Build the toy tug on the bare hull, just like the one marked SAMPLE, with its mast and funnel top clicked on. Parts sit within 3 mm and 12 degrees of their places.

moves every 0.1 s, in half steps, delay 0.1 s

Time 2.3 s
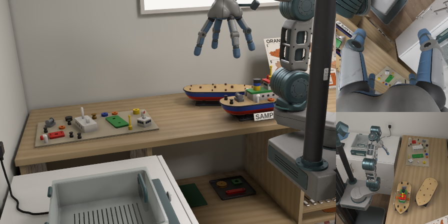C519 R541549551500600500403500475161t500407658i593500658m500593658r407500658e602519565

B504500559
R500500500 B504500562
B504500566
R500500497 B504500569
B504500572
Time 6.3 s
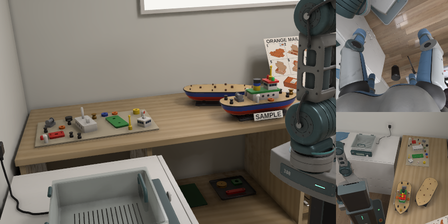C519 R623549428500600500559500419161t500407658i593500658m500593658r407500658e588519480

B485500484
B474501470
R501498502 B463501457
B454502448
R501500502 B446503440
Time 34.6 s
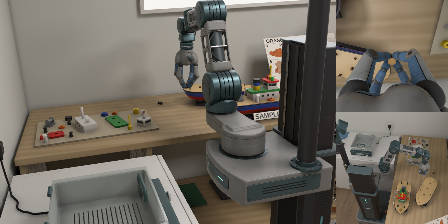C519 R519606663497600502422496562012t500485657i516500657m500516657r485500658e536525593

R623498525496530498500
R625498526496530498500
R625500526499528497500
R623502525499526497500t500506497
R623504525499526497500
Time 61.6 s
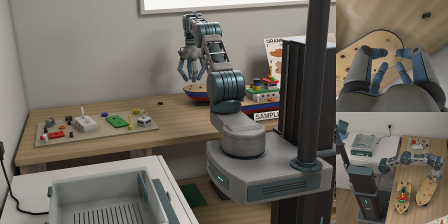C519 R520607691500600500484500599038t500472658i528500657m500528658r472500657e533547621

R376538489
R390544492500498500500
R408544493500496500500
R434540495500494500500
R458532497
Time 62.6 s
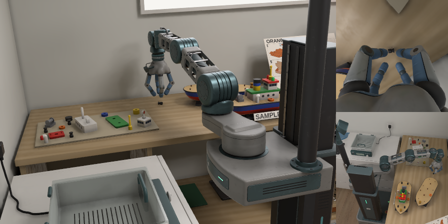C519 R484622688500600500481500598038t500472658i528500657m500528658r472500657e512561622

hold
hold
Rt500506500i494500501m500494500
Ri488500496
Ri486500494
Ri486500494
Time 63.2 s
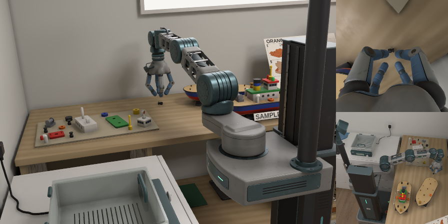C519 R484622688500600500481500598028t500477658i521500656m500524658r472500657e512561622

Rt500501500i487500493
Ri487500493
Ri488500492
Ri488500492
Ri489500491
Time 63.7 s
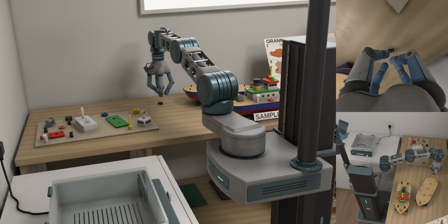C519 R484622688500600500481500598026t500478658i502500646m500522657r472500657e512561622

Ri489500491
Ri490500490
Ri490500490
Ri491500489r506500501
Ri491500489r512500496
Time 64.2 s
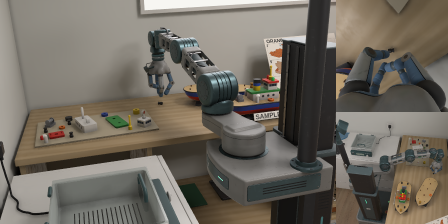C519 R484622688500600500481500598026t500478658i485500631m500522657r473500658e512561622

Ri492500489r514500494
Ri493500489r514500494
Ri495500491r513500493
Ri496500491r513500493
Ri497500492r513500493
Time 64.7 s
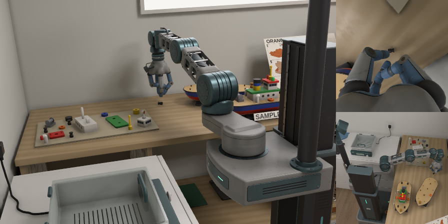C519 R484622688500600500481500598026t500478658i478500617m500522657r485500653e512561622

Ri498500493r513500493
Ri498500493r512500492
Ri499500494r512500492
Ri499500494r512500492
Ri500500494r511500491
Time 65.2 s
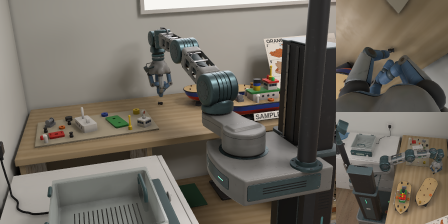C519 R484622688500600500481500598026t500478658i476500606m500522657r496500646e512561622

Ri500500495r511500491
Ri501500495r508500497
Rr510500490
Rr510500490
Rr509500490
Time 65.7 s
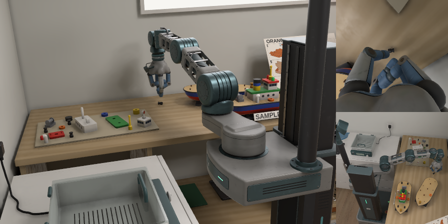C519 R484622688500600500481500598026t500478658i476500598m500522657r510500636e512561622

Rr506500493
hold
hold
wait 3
R500502500500508500500
R500504500500518500500
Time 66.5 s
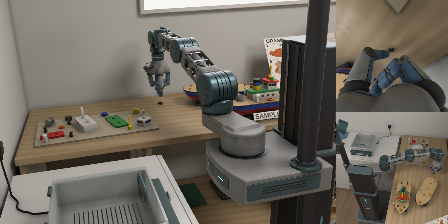C519 R484622688500600500483500599026t500478658i477500597m500522657r514500630e512561622

R499508497499528497500e483514498
R497512496499536497500e480520498
R496518495499542497500e489512499
R501514494499534497500e495502497
R502504497501516498500e497500496
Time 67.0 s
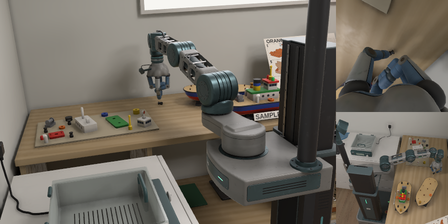C519 R484625687502600499512501599026t500478658i477500597m500522657r514500630e509565622

hold
hold
R503500499500500500500
hold
hold
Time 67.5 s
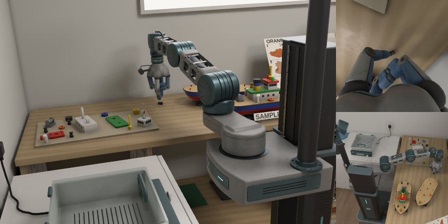C519 R484625687502600499516500599026t500478658i477500597m500522657r514500630e509565622

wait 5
R499502502500508500500e499488493
R497506501502518501500e499478493
R496508498501526503500
R498508499501532503500
R500506500501530503500
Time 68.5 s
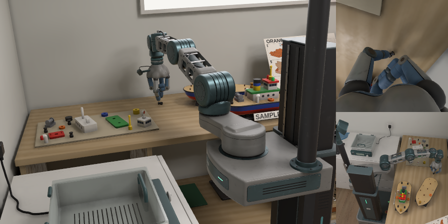C519 R483627687501600500530500595026t500478658i477500597m500522657r514500630e509561620

R498508499501522503500
R500516500
R500524500
R500526500500500500500
R500520500
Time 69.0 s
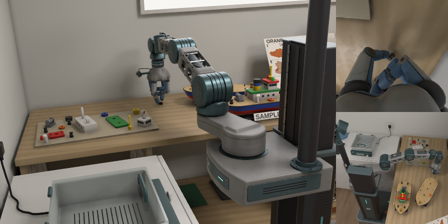C519 R483630687500600500543500590026t500478658i477500597m500522657r514500630e509561620

R500512500
hold
hold
Rt500499500m500499500
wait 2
Rt500499500
R500500500
hold
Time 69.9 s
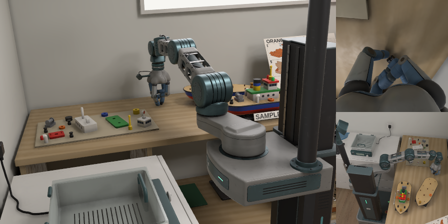C519 R483633687500600500543500590026t500477657i477500597m500522657r514500630e509562620

Rt500501500m500501500
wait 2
Rt500504500m500497500
Rt500504501m500497500
hold
Rm500497500
Rm500497500
hold
Rm500497500
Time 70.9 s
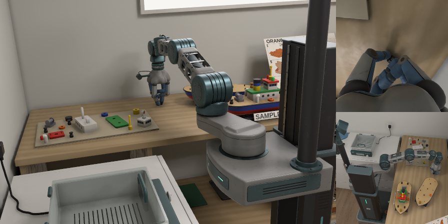C519 R483633687500600500543500590017t500482658i477500597m500518657r514500630e509561620

Rm500497500
hold
Rm500497500
Rm500497500
hold
Rm500497500
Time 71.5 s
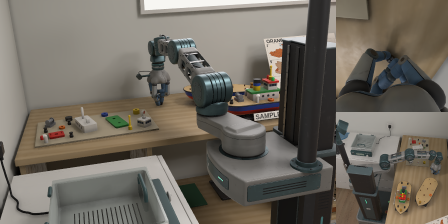C519 R483633687500600500543500590012t500482658i477500597m500513657r514500630e509562620

Rm500497500
hold
Rm500497500
hold
Rm500497499
Rm500496498
Rt500504500m500495498
Rm500495497
Rt500504500m500495497
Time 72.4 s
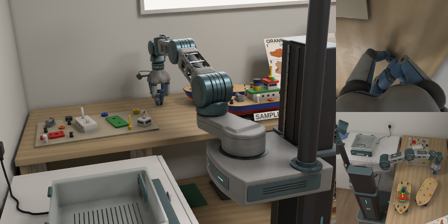C519 R483633687500600500543500590009t500482659i477500597m500510658r514500630e509561620

Rt500504500
Rt500504500
Rt500504500
R499504502t500505499
Rt500506498m500495498
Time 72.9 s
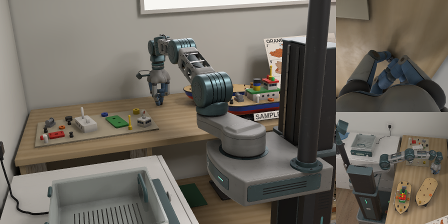C519 R483632687500600500543500590008t500483661i477500597m500510658r514500630e509561620

hold
Rt500506498m500496498
Rm500495498
hold
Rm500494497
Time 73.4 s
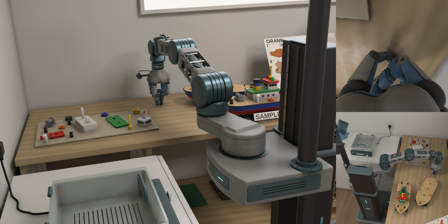C519 R483632687500600500543500590008t500484661i477500597m500511658r514500630e509562620

hold
Rt500506498
R502502501
R502498501
hold
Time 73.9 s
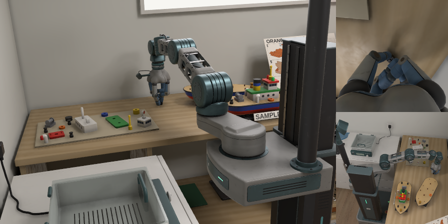C519 R483632687500600500543500590007t500485661i477500597m500511658r514500630e510561620

hold
R498498499
Rt500506498
hold
hold
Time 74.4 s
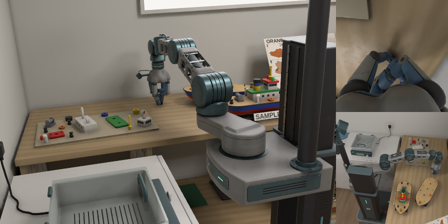C519 R483632687500600500543500590007t500485661i477500597m500512658r514500630e509561620

Rt500510495
R500500500
hold
Rm500493497
Rt500508496m500493497
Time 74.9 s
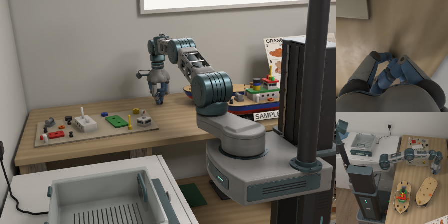C519 R483632687500600500543500590006t500488659i477500597m500514659r514500630e509561620

Rt500507496m500493497
hold
hold
hold
R500496500
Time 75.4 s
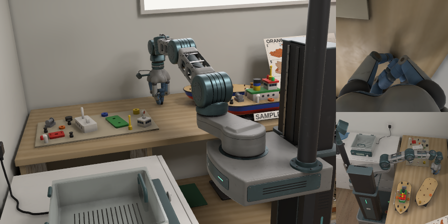C519 R483632687500600500543500590006t500490658i477500597m500515660r514500630e509561620

R500492500
R500492500
hold
hold
hold
Rt500501499m500493497
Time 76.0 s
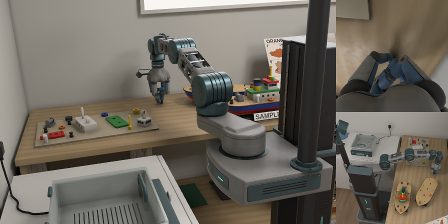C519 R483631687500600500543500590006t500490658i477500597m500515660r514500630e509561620

hold
Rt500502498
hold
Rt500505497
Rt500507496
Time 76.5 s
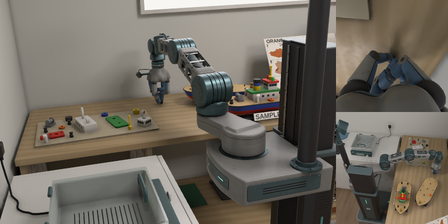C519 R483631687500600500543500590007t500489658i477500597m500514660r514500630e509561620

hold
hold
hold
R500498500
R500496500
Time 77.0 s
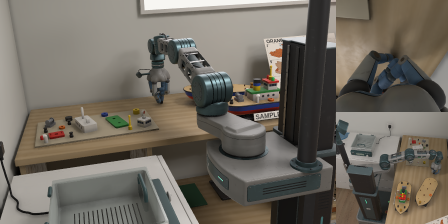C519 R483631687500600500543500590005t500491656i477500597m500515660r514500630e509561620

R500496500
R500494500
R500492500
R501490498
R501488498
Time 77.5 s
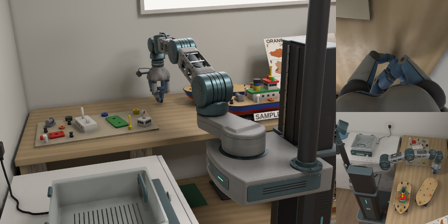C519 R483629687500600500543500590005t500491656i477500597m500515660r514500630e510561620

R500486500
R500484500
R500484500
R500486500
R500490500
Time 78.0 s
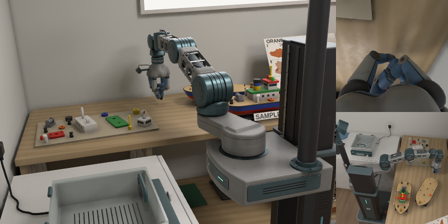C519 R483625687500600500543500590005t500491656i477500597m500515660r514500630e510561620

hold
hold
hold
R504494497
R509486496500502500500
R516480495500506500500
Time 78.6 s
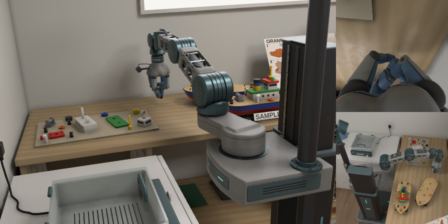C519 R483624687500600500543500590005t500491656i477500597m500515660r514500630e510560620

R523476495500510500500
R534472492500518500500
R543468489500524500500
R550464489500532500500
R558464486498538499500
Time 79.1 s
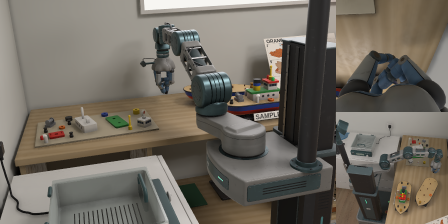C519 R492616685500600500556500583005t500491656i477500597m500515660r514500630e515550615

R566462484498546499500
R573462483500552500500
R576466483500554500500
R574470482498552499500
R568478485498548499500
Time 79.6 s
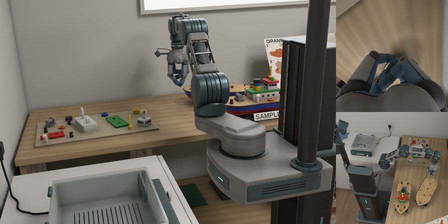C519 R509607681500600501585500553005t500491656i477500597m500515660r514500630e522541610

R562486486500544500500
R555494487500536500500
R545502488498526499500
R534510492498516499500
R523514495500506500500
